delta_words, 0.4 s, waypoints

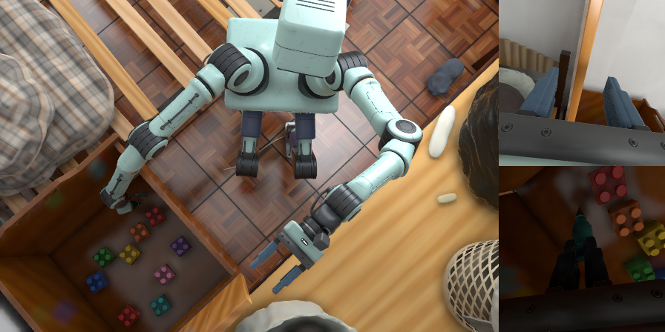R -429 1834 160, 1 100 -1, 38 -1 -93, 13. L 51 1043 -64, -73 8 -68, -68 -4 73, 58. Camera 2103, 1 99 16, 100 -1 0

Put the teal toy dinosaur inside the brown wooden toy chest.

R down 2 away 1 tipaway 0 close 13 L right 0 tipaway 0
